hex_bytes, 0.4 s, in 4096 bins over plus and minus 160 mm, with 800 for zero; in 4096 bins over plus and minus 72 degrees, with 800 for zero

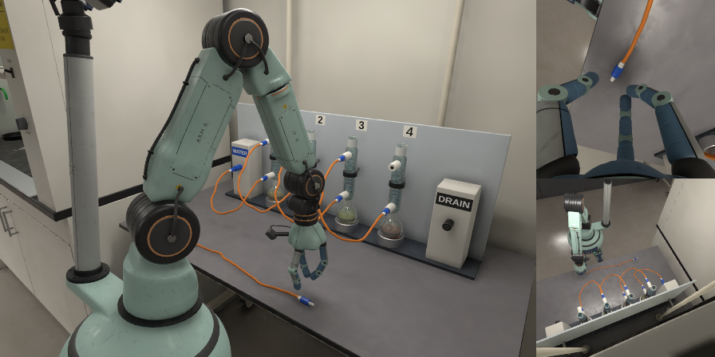R 98 552 761, 7 100 -5, 63 0 78, 31, tips 0 -51 147, 9 5 147, -9 5 147. Base. Camera 629, 0 35 94, 100 1 0

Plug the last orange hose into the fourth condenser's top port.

8197AF8AF7FB7FC80FC7F800800800800800800800800800800800800
